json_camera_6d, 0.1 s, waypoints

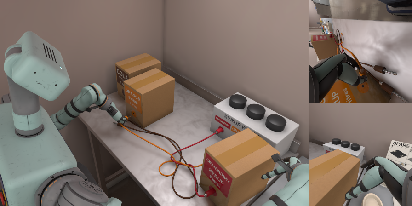R 358 199 771, -37 38 85, 78 -37 51, 54, tips 13 -5 105, 13 85 105, 6 37 62. L -144 72 1198, 38 23 90, -63 -64 43, 4, tips 11 -28 104, 15 -52 106, 5 -38 53. Base. Camera 828, 0 -80 -60
{"right": {"position": [0.358, 0.199, 0.771], "rotation": [-0.507, -0.848, 0.154, 0.776, -0.372, 0.510], "gripper": 0.054, "thumb": [0.013, -0.005, 0.105], "index": [0.013, 0.085, 0.105], "middle": [0.006, 0.037, 0.062]}, "left": {"position": [-0.144, 0.072, 1.198], "rotation": [-0.675, 0.731, 0.100, -0.634, -0.643, 0.429], "gripper": 0.004, "thumb": [0.011, -0.028, 0.104], "index": [0.015, -0.052, 0.106], "middle": [0.005, -0.038, 0.053]}, "base": [0.000, 0.000, 0.000]}

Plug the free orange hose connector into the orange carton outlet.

{"right": {"position": [0.357, 0.198, 0.770], "rotation": [-0.507, -0.848, 0.154, 0.776, -0.371, 0.510], "gripper": 0.053, "thumb": [0.013, -0.005, 0.105], "index": [0.013, 0.085, 0.105], "middle": [0.006, 0.037, 0.062]}, "left": {"position": [-0.146, 0.073, 1.200], "rotation": [-0.612, 0.769, 0.187, -0.606, -0.607, 0.515], "gripper": 0.000, "thumb": [0.014, -0.036, 0.101], "index": [0.014, -0.041, 0.101], "middle": [0.005, -0.038, 0.053]}, "base": [0.000, 0.000, 0.000]}
